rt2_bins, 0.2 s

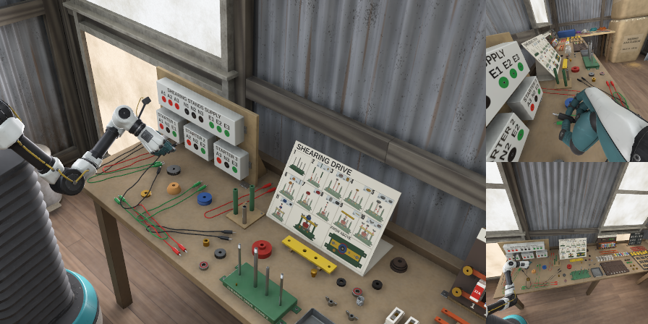R 483 -504 167, 60 -33 -73, -47 -88 1, 1, tips 18 34 106, 19 57 108, 7 45 63, -10 43 56, -22 42 51. Base. Camera -724 -1572 1271, 68 43 -59, 53 -85 0

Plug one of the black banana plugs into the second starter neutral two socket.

0 148 136 98 139 140 149 255 128 130 127 128 127 127 128 128 128 128 128 128 128 128 128 128 128 128
